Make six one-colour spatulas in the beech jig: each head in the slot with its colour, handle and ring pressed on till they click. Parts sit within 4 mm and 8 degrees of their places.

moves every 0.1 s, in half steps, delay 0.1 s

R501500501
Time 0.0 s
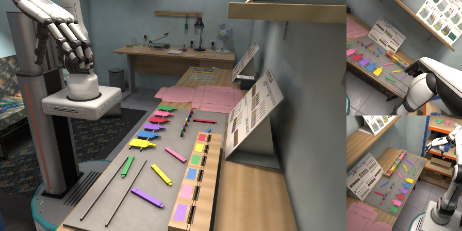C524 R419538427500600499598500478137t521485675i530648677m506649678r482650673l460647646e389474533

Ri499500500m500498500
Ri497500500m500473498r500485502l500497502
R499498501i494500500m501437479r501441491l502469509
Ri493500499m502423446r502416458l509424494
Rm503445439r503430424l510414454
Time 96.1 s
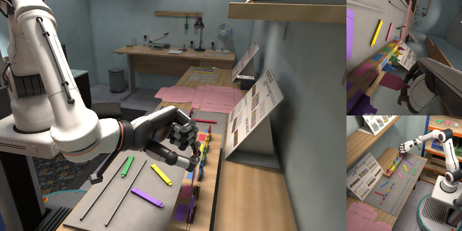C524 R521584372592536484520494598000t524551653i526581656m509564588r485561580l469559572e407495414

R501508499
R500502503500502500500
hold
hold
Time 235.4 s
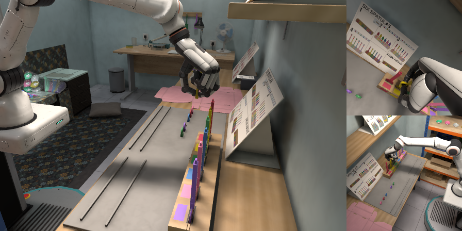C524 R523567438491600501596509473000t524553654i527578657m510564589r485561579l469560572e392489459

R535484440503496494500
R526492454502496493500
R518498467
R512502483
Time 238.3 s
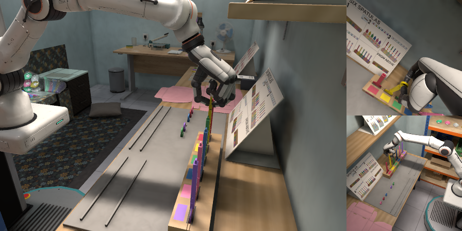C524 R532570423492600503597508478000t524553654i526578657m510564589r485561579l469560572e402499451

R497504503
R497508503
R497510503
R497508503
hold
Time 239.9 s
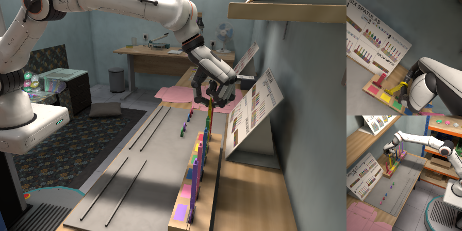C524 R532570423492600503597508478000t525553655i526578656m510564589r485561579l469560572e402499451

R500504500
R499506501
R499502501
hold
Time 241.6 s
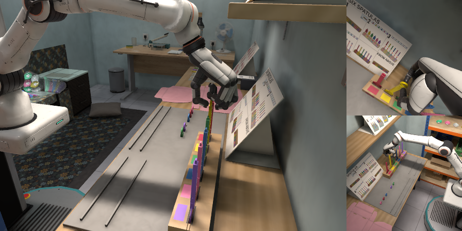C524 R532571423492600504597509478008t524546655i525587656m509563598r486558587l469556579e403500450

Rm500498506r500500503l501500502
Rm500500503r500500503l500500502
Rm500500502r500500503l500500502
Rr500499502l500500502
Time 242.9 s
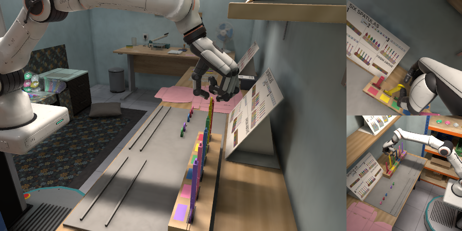C524 R532562425492600503597508477007t524546655i525587656m509561605r486557594l470555584e401498452

R474478560493508493500
R469500573490506493500
R465518579490504493500
R463536578493504493500
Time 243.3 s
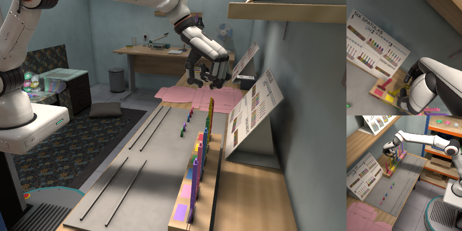C524 R527559436497600499596502472007t524546655i525587656m509561605r486557594l470555584e393490458

R465552574496502493500
R468564568499498496500
R470574564500496497500
R474580557501496499500
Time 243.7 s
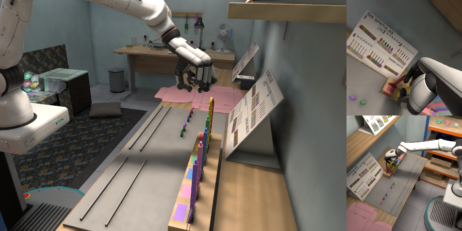C524 R520570452503600495596496471007t524546655i525587656m509561605r486557594l470555584e384484465

R477582552
R477588549504496502500
R480586543504496502500
R483578535503498503500
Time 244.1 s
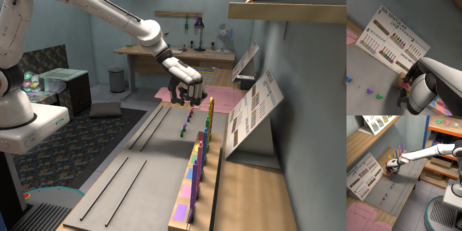C524 R516588464503600497596496474007t524546655i525587656m509561605r486557594l470555584e384484468

R486572529503498503500
R489560521504498502500
R493544512
R495528510
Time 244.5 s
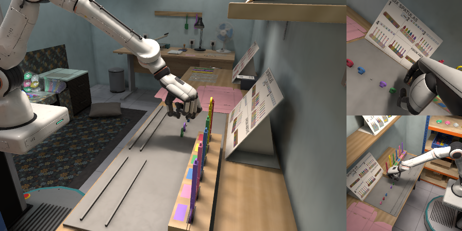C524 R513604470501600499597499475007t524546655i525587656m509561605r486557594l470555584e389487469

R497518506
R497508503500498500500
hold
hold
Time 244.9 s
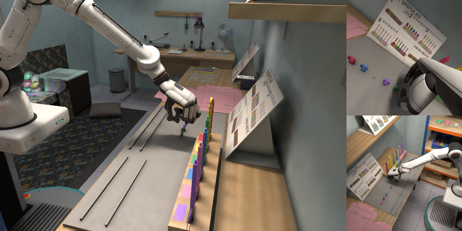C524 R512609471501600500597499476007t524546655i525587656m509561605r486557594l470555584e391488469

hold
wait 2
R500506503
R500514503
R498526504503502500500
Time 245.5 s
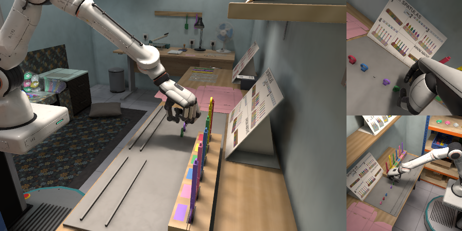C524 R513609471501600500597499476007t524546655i525587656m509561605r486557594l470555584e391489469

R497534503
R499540501
R499540501
R497536503
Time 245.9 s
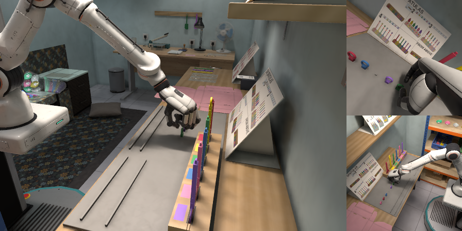C524 R513617471501600501597500475007t524546655i525587656m509561605r486557594l470555584e396492469

R497528503499500499500
R498518504
R497510503
R499504501
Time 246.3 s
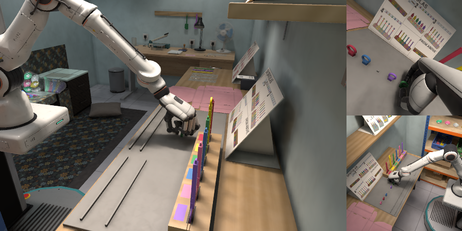C524 R513623471501600501597499476007t524546655i525587656m509561605r486557594l470555584e397493470

hold
hold
hold
Rt500505500i500495500
hold
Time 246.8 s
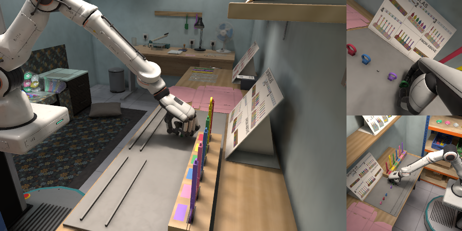C524 R513623471501600501597499476006t524547655i525587657m509561605r486557594l470555584e398494470

Ri501495500
Rt500503500i501495500
Rt500503500i501495500
Rt500503500i500495500
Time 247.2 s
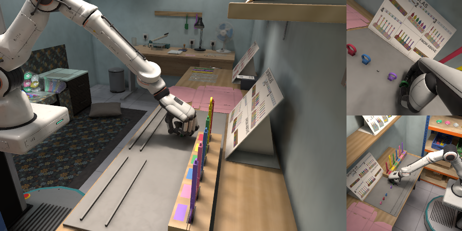C524 R513623471501600501597499476000t524552655i526581657m509561605r486557594l470555584e398494470

Rt500499500i500499500
Rt500502498i500497498m500501499r500500499l500500499
Rt501505496i501494496m500500496r500500496l501501496
Rt501509496i501491495m500500495
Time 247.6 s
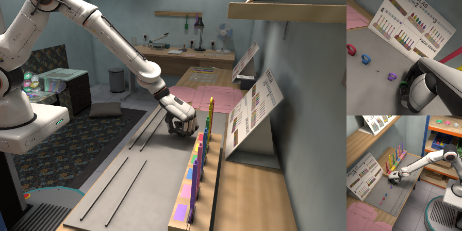C524 R513623471501600501597499475000t524553654i526579656m509562603r486557592l470556583e398494470

Rt501506498i501493497m500500495r500500496l501501496
Rt501507497i502492496m500500495r500500496l501501497
Rt501508497m500500496r500500496l501501497
Ri502491496m500500496r500501496l500501497
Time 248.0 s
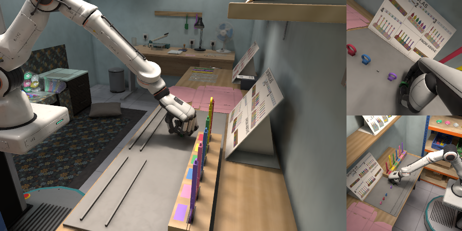C524 R513623471501600501597499475000t525553654i526578657m509562598r486557588l470557579e398493470

Rm500500496r500501496l500501497
R497500503m500500496r500501496l500501497
R497498503i501491495m500500496r500501496l500501497
R497492503
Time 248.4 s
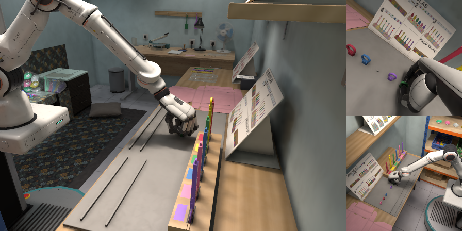C524 R513623471501600501597499475000t525553654i527578657m509562592r486558583l470558575e398493470

R497484503m500502498r499502498l500501498
R497472503497500500500
R496460501496500498500
R495446494496500498500m500501499r500502499
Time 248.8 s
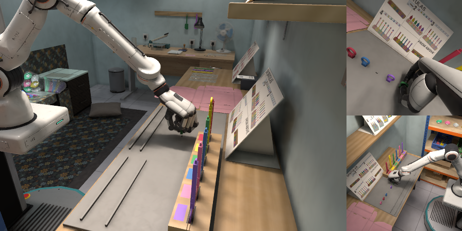C524 R513618471501600500597499475000t525553655i526578657m509564590r486560580l469560573e396492470

R491432487496502498500
R485422478496504498500
R481414471494502500500
R481412463494502500500
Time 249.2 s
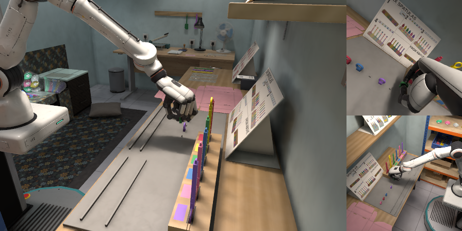C524 R510600465503600496596496474000t525553655i526578657m509564589r486561580l469560572e384485468

R482410457496504501500
R483412450496504501500
R490414446496504504500
R498422439497506506500
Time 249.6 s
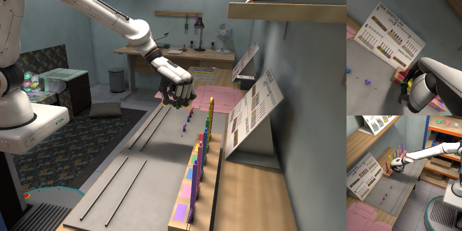C524 R507581454503600493596495471000t525553655i526578657m509564589r486561580l469560572e374480466

R507424431500506506500
R512432425500504506500
R521438420501502507500
R527450420504500507500
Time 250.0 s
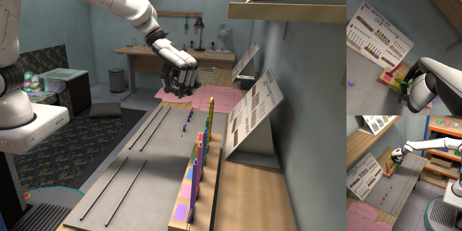C524 R509567440499600493595498468000t525553655i526578657m509564589r486561580l469560572e374480463

R535462418505498506500
R541476418504496504500
R547490418506494503500
R548502425506494500500
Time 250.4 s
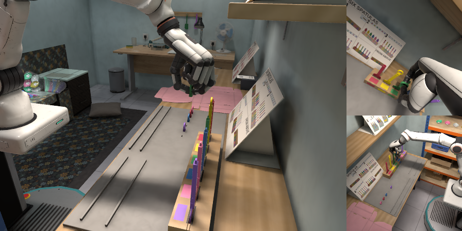C524 R517560421494600497595505470000t525553655i526578657m509564589r486561580l469560572e385485456

R545510434504494499500
R536516453503496497500
R525516465502498496500
R513514479500498497500
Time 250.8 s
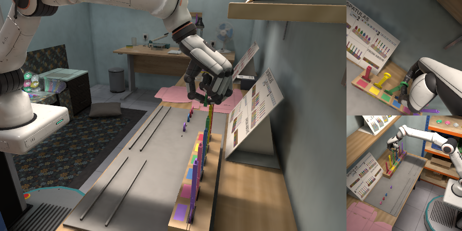C524 R527563407494600501597506475000t525553655i526578657m509564589r486561580l469560572e399498446

R504510493
R501508501
hold
hold
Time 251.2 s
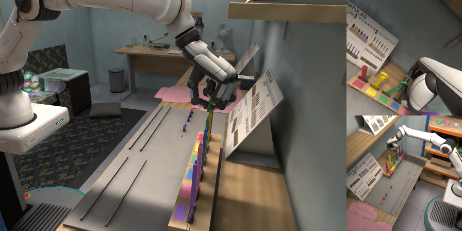C524 R528565405494600501597506475000t525553655i526578657m509564589r486561580l469560572e400499445

hold
R497498503499500499500
R497500503
R497504503501500499500
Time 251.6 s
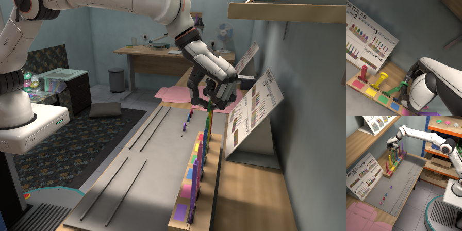C524 R528565405495600501597505475000t525553655i526578657m509564589r486561580l469560572e400498445

R497510503
R496514501504500499500
R497512503
R496508501
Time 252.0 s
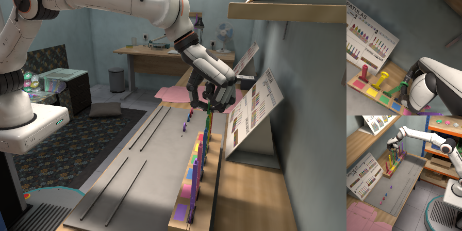C524 R528567406495600503597505476000t525553655i526578657m509564589r486561580l469560572e399498445

hold
hold
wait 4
R498502504501498501500
R500504503503498503500
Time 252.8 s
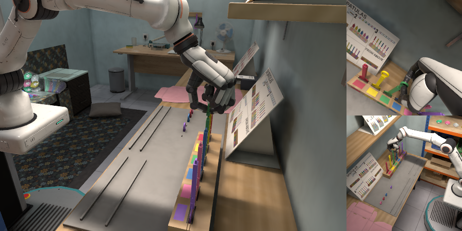C524 R527568405496600503597505476000t525553655i526578657m509564589r486561580l469560572e399498445

R499508501
R497510503
hold
hold
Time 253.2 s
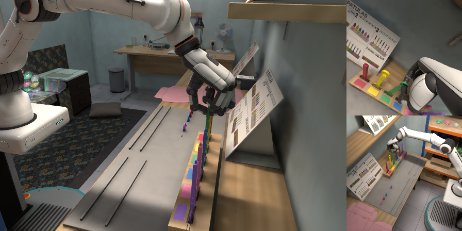C524 R527569406494600504597507476000t525553655i526578657m509564589r486561580l469560572e400499444

hold
hold
R497504503
R497508503
R497510503
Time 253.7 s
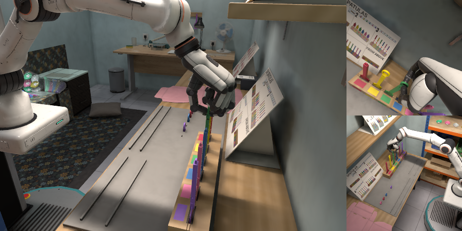C524 R527570406494600504597507476000t525553655i526578657m509564589r486561580l469560572e400499444

R499508501
hold
hold
hold
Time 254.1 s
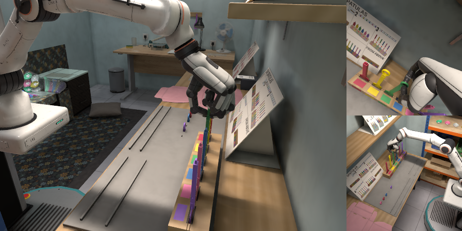C524 R528571405494600504597506476000t525553654i526578657m509564589r486561580l469560572e400499444

R496498504
R496492504
hold
hold
hold
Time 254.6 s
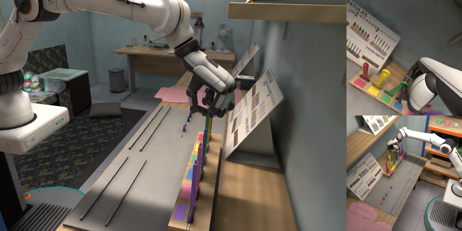C524 R527570406494600504597507476000t525553655i526578657m509564589r486561580l469560572e400499444

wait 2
R499500501
R499502501
R499504501
R497504503
hold
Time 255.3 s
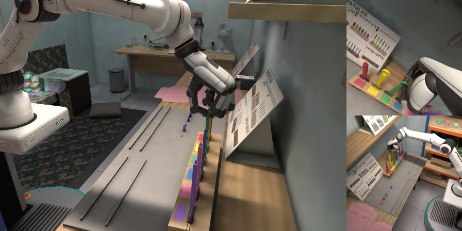C524 R528571405494600504597507476000t525553655i526578657m509564589r486561580l469560572e400500444

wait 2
Rt500506498i501493496
Rt500502499i500498499
Rt500499500i500501500
Rt500498500
Rt500497500i500502500
Rt500497500i500503500
Rt500495500i499507500m500499503r500499502l500499502
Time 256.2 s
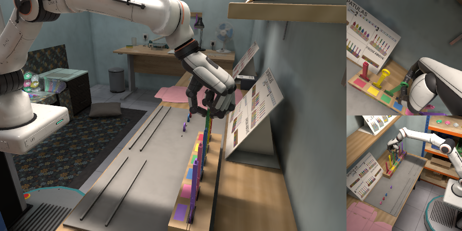C524 R527571405494600504597507476000t524551655i526580657m509564589r486561580l469560572e400499444

Ri499507500m500499508r500500505l500500504
Rm500499508r500499506l501497507
Rm500500509r500499504l500498504
Rm500500503r500496506l501497507
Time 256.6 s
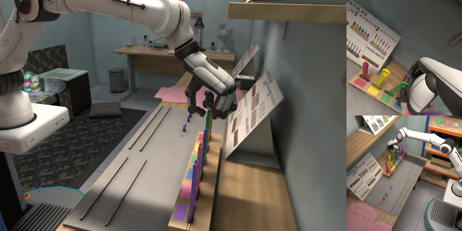C524 R527571405494600504597507476008t524547655i525587657m509563597r486560585l469557578e400499444

Rm500500503r500497505
Rm500500503r500499506
Rr500500503l501500502
Rm500500503r500500503
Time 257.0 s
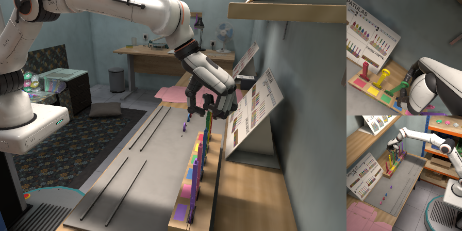C524 R527571405494600504597507476008t524546655i525588657m509563602r486557592l470555583e400499444

Rm500500503
R497496503
R499492501m500499502
R499484501
R500476503
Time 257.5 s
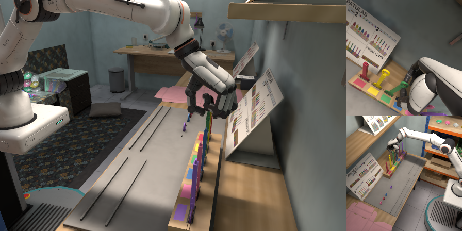C524 R527570405494600504597507476008t524546655i525588657m509562605r486557594l470555584e400499444

R500466508
R499462517
R498460532499502499500
R496460548499504499500
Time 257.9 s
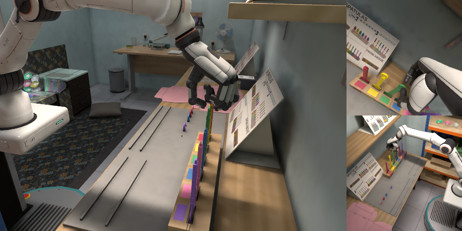C524 R528564407494600504597507476007t524546655i525588657m509562606r486557594l470555584e400499444

R493468569497504497500
R493478586497504497500
R491486602497506497500
R489496603497506494500
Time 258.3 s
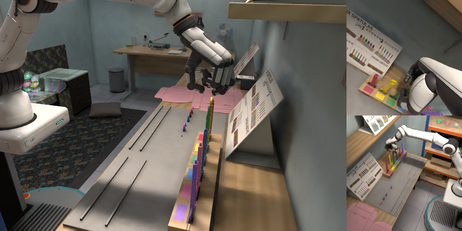C524 R527556423497600503596503472007t524546655i525588657m509562606r486557594l470555584e393491454

R490510603
R489518606500502494500
R491528599
R491536599502500496500
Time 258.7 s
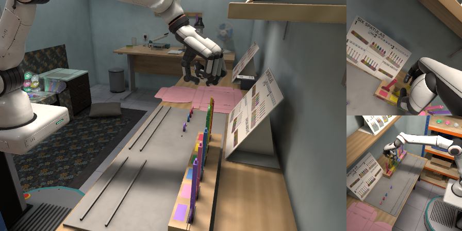C524 R526559446502600502595499470007t524546655i525588657m509562606r486557594l470555584e387486462

R491542602
R490544600504498496500
R491548596504498496500
R490552592504498496500
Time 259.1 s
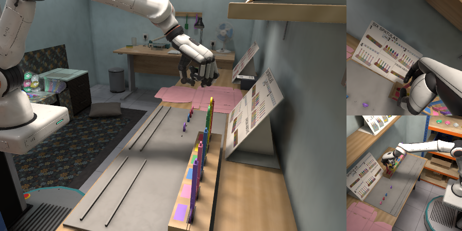C524 R524567465504600504595497470007t524546655i525588657m509562606r486557594l470555584e386485467

R491558587506496497500
R493562583
R493570580506496500500
R493576580506496500500
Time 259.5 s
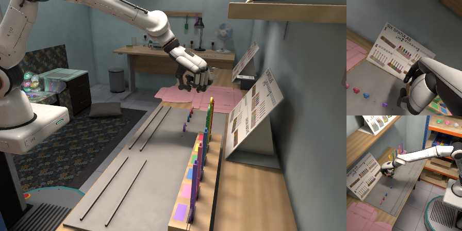C524 R523580484506600507596496472007t524546655i525588657m509562606r486557594l470555584e387486472

R493574572506496500500
R494570566506496500500
R494566558506498500500
R494560547
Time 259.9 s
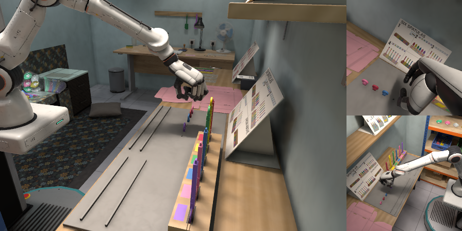C524 R522596500505599511597498475007t524546655i525588657m509562606r486557594l470555584e393491477

R496548531503498500500
R498536518
R498522510
R497512506501500499500
